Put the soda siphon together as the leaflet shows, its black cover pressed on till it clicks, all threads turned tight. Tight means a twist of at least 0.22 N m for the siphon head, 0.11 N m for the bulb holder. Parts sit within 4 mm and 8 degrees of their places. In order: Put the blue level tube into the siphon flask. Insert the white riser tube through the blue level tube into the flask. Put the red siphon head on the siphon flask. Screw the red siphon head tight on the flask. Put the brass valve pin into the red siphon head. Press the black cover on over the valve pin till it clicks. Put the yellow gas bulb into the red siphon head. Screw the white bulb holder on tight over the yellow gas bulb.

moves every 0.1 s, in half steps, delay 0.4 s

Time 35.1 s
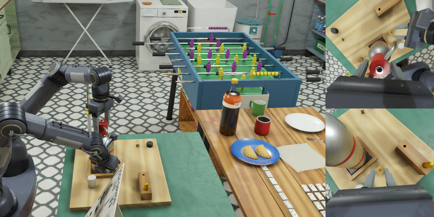C527 R459737564522587543589500454028e388645504 L445699590500600500453500412065e390661643

L499498502500412500500
L497500501500400500500e493492496
L497498501500396500500
L498498499500392500500
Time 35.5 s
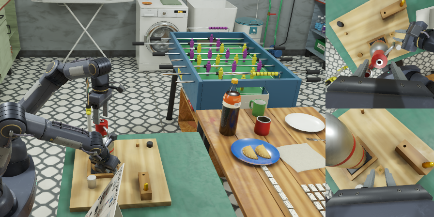C527 R459737564523587543589500454028e388645504 L444689590500600500473500404065e389658638

L498498499501390498500
L498500499502390501500
L496498501500392500500
L497500501500394500500
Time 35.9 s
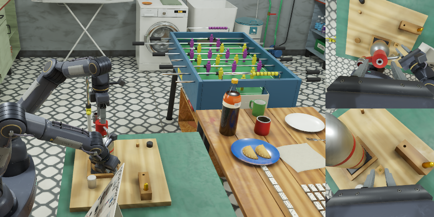C527 R459737564522587543589500454028e388645504 L445689591499600499543500410065e387656637

L497498501500392500500e494494492
L498498499500394500500
L498498499500392500500
L496498499500392500500
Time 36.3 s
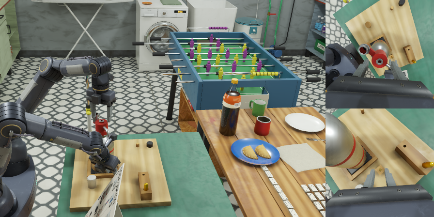C527 R459737564522587543589500454028e388645504 L445689590500600500595500469065e384653634

L497500501500392500500
L497500501500394500500
L498498499500394500500
L498498499500394500500
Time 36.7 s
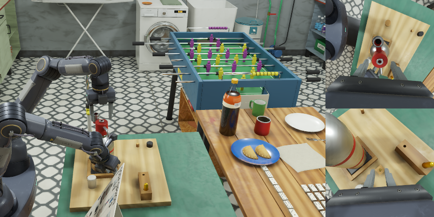C527 R459737564522587543589500454028e388645504 L445689590500600500588500548065e381651632

L498498499500392500500
L497500501500392500500e496496492
L497500501500392500500
L497498501500392500500
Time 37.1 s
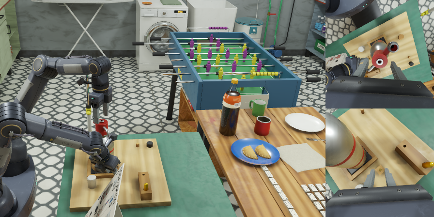C527 R459737564523587543589500454028e388645504 L444689590500600500527500596065e379649629

L496498499500392500500
L498498499500398500500
L498498499500416500500
L498502499501440498500
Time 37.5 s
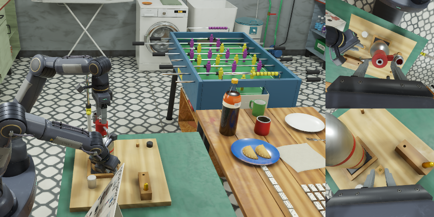C527 R459737564523587543589500454028e388645504 L445689591500600500449500586065e377647627

L497524501501468498500
L497546501500490500500
L497548501
L498536499
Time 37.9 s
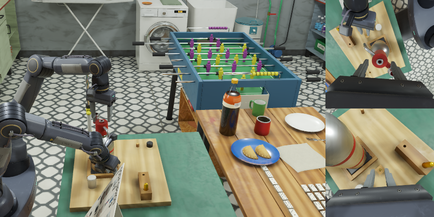C527 R459737564522587543589500454028e388645504 L444689590500600500404500529065e376646624

L498518499
L497506501
hold
hold
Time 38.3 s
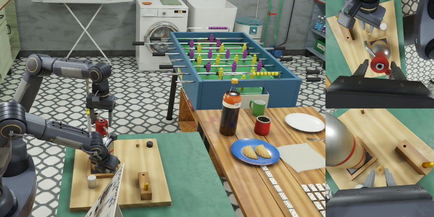C527 R459737564522587543589500454028e388645504 L444696590500600500401500515065e375645625

L498498499500500500460
L498498499500500500460
L498498499500500500460
hold
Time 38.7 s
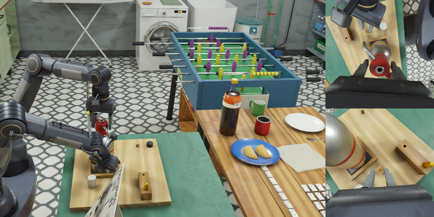C527 R459737564523587543589500454028e388645504 L444699590500600500401500515065e374645625

L497500501500500500460
L497500501500500500490
L497500501500506500490
L498500499500532500490
L498500499500562500500
